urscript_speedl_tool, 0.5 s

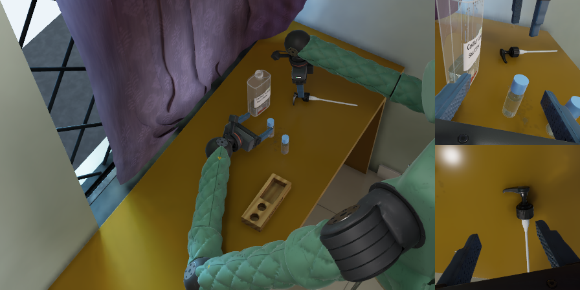R 208 1744 1459, 12 99 -3, 15 1 99, 70. L 49 1765 1314, 63 30 72, 75 0 -66, 90. Base. Camera 1860, -4 82 57, 100 5 0

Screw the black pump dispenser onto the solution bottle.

speedl(in_tool([0.000, 0.058, 0.019, 0.00, -0.02, 0.15]), a=5) # right
rq_move(92) # right
speedl(in_tool([0.150, -0.153, -0.011, -0.11, 0.14, 0.03]), a=5) # left
rq_move(47) # left
set_base([0.000, 0.000, 0.002])
